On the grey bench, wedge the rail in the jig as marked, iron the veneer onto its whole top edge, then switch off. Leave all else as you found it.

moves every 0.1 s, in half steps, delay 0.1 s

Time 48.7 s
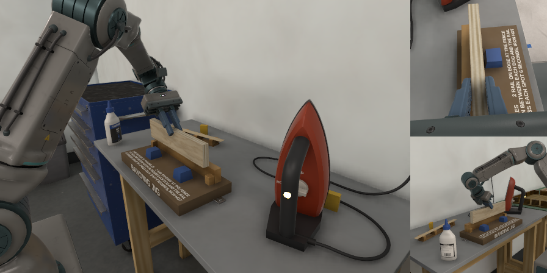C520 R480559416542573446421500439018e453486363

R502524500498500500500e525520516
R502532500
R500534500
R499534498
R499534498
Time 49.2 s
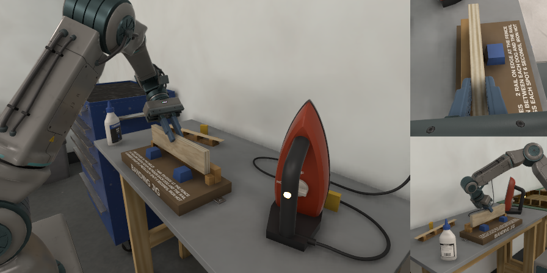C520 R480566416543572445421500439019e456489366

R503530497
R507526498
hold
R507524496
hold
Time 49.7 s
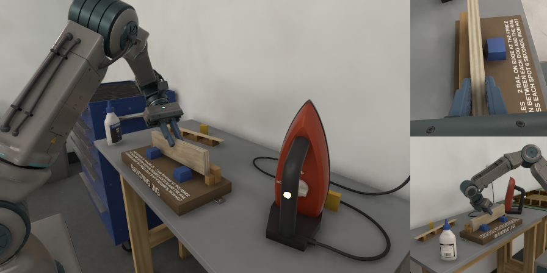C520 R480569417543572445421500439019e457490368

hold
R505506495
R505490495
R503470495
R499452494
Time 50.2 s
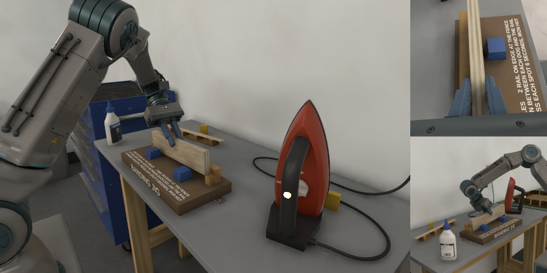C520 R481567416542572445421499439019e456489366

R497454497
R497466497
R499482498
hold
hold
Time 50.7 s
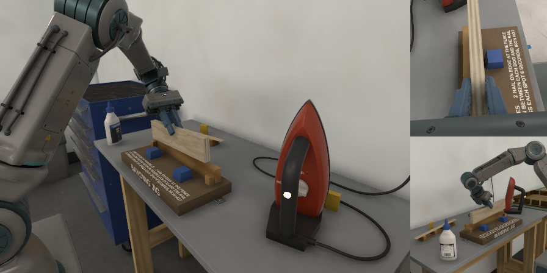C520 R481559416542572445421500439018e454486364

hold
R496514499505500503500
R494528499511500505500
R497534497509500504500e521512499
R496534499505500503500
